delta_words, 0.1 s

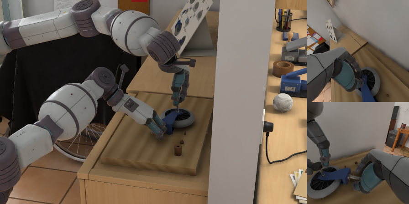R 10 856 1517, 44 82 36, 63 0 -77, 31, tips 21 32 154, 30 83 154, 6 83 154. L 90 790 1616, -2 100 -2, -35 -3 -94, 22, tips 22 -35 153, 30 -78 155, 6 -76 154. Camera 916, 0 45 90, 100 0 0

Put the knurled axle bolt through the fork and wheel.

R right 0 close 1t500500500i500500500m500500500 L down 2 close 15t501491498i500508498m499502499
